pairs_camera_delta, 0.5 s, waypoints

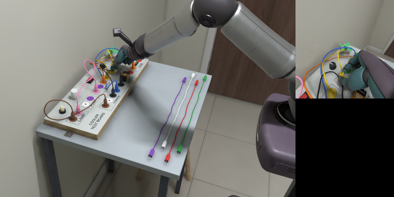R -135 -131 1229, -61 60 51, 6 -61 79, 1, tips 16 35 124, 16 57 125, 7 45 64, -10 42 57, -22 41 51. Base. Camera 1534, 7 -79 -61

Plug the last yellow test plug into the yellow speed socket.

position x=+0 y=+1 z=+0 grip=-1 thumb thumb_x=+1 thumb_y=+17 thumb_z=-5 index index_x=+3 index_y=-16 index_z=-6 middle middle_x=+0 middle_y=+0 middle_z=+0 ring ring_x=+0 ring_y=+1 ring_z=-1 little little_x=+0 little_y=+0 little_z=+1 | base forward=+0 left=+0 turn_left=+0.0
